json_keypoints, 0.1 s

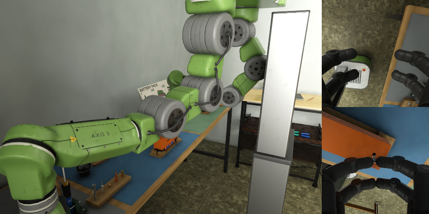R 395 -222 112, 0 0 -100, 43 -90 0, 3, tips 18 -10 131, 18 9 132, -18 7 130, -18 -7 130. L 199 689 170, 0 0 -100, 99 12 0, 53, tips 18 34 134, 18 -34 134, -18 -34 134, -18 34 134. Base. Camera -148 871 599, 48 -82 -30, -87 -50 -2
{"right": {"points": [394.7, -221.5, 232.1, 389.8, -211.5, 112.1, 399.5, -232.2, 112.2], "thumb": [18.4, -9.8, 131.0], "index": [18.4, 9.0, 131.6], "middle": [-18.4, 7.2, 129.9], "ring": [-18.4, -6.8, 129.7]}, "left": {"points": [198.9, 689.0, 289.7, 235.7, 693.0, 169.9, 163.3, 684.1, 169.6], "thumb": [18.5, 34.5, 133.9], "index": [18.4, -34.5, 134.1], "middle": [-18.4, -33.9, 133.7], "ring": [-18.4, 34.2, 133.6]}, "base": [0.0, 0.0, 0.000]}

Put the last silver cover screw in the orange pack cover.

{"right": {"points": [394.1, -221.3, 231.5, 390.3, -212.8, 111.4, 398.8, -230.9, 111.5], "thumb": [18.4, -8.1, 129.5], "index": [18.4, 5.2, 129.7], "middle": [-18.4, 6.3, 129.6], "ring": [-18.4, -5.8, 129.0]}, "left": {"points": [198.7, 689.2, 289.6, 235.5, 693.2, 169.8, 163.0, 684.2, 169.5], "thumb": [18.5, 34.4, 133.1], "index": [18.4, -34.8, 134.1], "middle": [-18.4, -34.0, 133.4], "ring": [-18.4, 34.0, 133.6]}, "base": [0.0, -0.1, 0.000]}
